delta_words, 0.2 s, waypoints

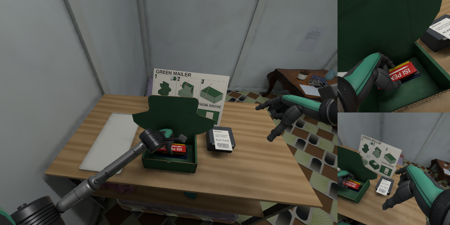R 295 318 296, -41 90 13, 13 -8 99, 72, tips 15 -12 123, 16 106 124, 6 43 74, -10 40 66, -21 39 60. L 11 568 369, 24 97 -2, -10 0 -99, 29, tips 15 -16 125, 15 -77 126, 7 -44 73, -10 -41 63, -22 -40 57. Base. Head 7 41. Camera 637, 0 69 73, 100 1 0

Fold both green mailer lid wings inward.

R right 0 close 1t500500500i500500500m500500500r500500500l500500500 L close 1t500500500i500499500m500500501r500501502l500500502 B500500500
